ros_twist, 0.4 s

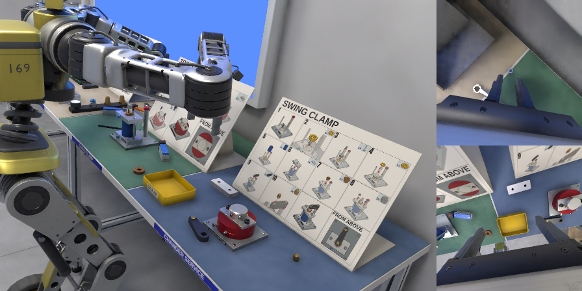R 341 -261 197, 0 0 -100, 0 -100 0, 108. L 593 377 69, 38 24 -89, 52 -85 0, 27. Base. Camera -252 -1067 567, 58 71 -40, 80 -58 12

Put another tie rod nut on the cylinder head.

right_twist: {linear: {x: 0.000, y: 0.000, z: 0.000}, angular: {x: 0.00, y: 0.00, z: 0.00}}
right_gripper: {position: 0.108}
left_twist: {linear: {x: 0.025, y: 0.012, z: -0.064}, angular: {x: 0.00, y: 0.00, z: -0.17}}
left_gripper: {position: 0.027}
cmd_vel: {linear: {x: 0.000, y: 0.000}, angular: {z: 0.000}}
